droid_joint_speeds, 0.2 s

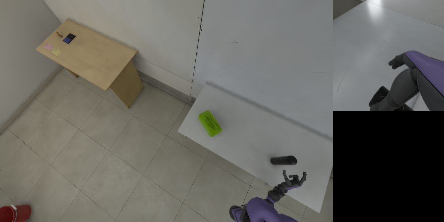R joints 136 -15 107 -35 29 93, -155 -402 217, 47 -78 42, -88 -38 28, 93, tips 16 -10 122, 23 103 119, 6 105 123, -8 31 77, -18 32 67. Torso joints 178. Base. Camera 550 -22 1440, 25 -25 -94, -85 -52 -8

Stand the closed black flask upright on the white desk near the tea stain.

[0.59, -0.09, 0.31, -0.50, -0.15, 0.19, 0.00, 0.000, 0.000, 0.000, 0.000, 0.000, 0.000, 0.000, 0.000, 0.000, 0.000, 0.000, 0.000, 0.000, 0.000, 0.017, 0.000, 0.000, 0.000, 0.00]
